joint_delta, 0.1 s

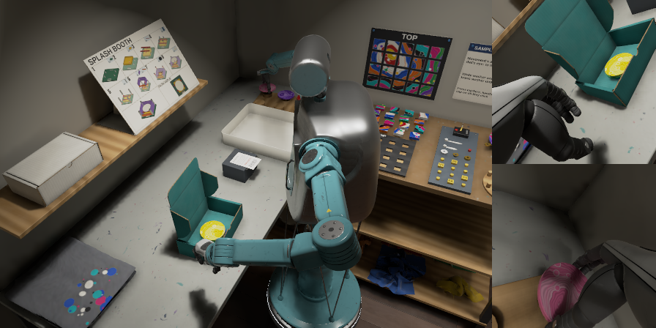R joints 39 87 -68 46 86 -33 44, 289 -839 66, 0 0 -100, 31 -95 0, 88, tips 15 -4 124, 21 98 126, 4 98 125. L joints 56 103 -71 114 122 -34 -49, 370 419 147, 7 -6 -100, -76 64 -9, 36, tips 15 -21 124, 21 -72 125, 4 -72 125. Torso joints 351. Base. Camera 134 1107 1129, 12 -76 -64, -99 -11 -5

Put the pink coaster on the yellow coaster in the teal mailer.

R504512505513497490502485t500514501i500490502m500495500 L500500500500500500500501t500500500i500500501m500500499 B500500500
